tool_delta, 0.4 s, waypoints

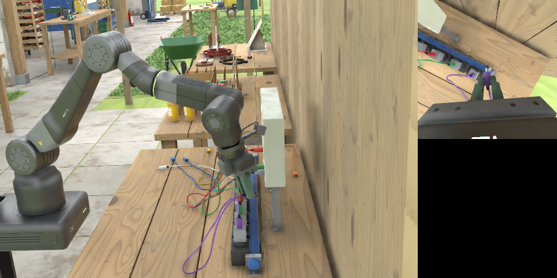R 62 565 1283, 26 96 13, 47 -1 -88, 15. Base. Camera 794, -2 31 95, 100 7 0

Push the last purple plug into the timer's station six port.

R463343474489500523486 B500500500
